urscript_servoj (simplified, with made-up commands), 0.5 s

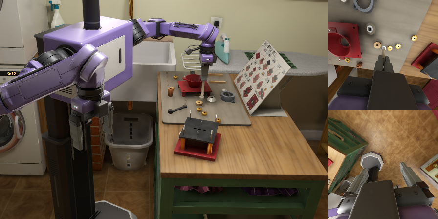R joints 148 97 60 122 -12 -157 110, 351 -413 310, 0 0 -100, -21 -98 0, 94. L joints 131 105 54 126 -53 -123 95, 356 426 172, 0 0 -100, 48 -88 0, 7. Torso joints 824. Base. Camera 873 -1079 851, -38 79 -48, 89 45 4
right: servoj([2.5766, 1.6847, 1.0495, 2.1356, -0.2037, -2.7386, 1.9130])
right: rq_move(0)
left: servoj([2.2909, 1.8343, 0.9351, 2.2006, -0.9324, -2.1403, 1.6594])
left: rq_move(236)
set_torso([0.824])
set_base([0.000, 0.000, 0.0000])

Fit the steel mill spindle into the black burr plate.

right: servoj([2.5759, 1.6863, 1.0512, 2.1364, -0.2012, -2.7413, 1.9152])
left: servoj([2.2764, 1.2100, 0.8991, 2.0777, -0.8257, -1.7602, 1.6951])
left: rq_move(255)
set_base([0.000, 0.000, -0.0005])
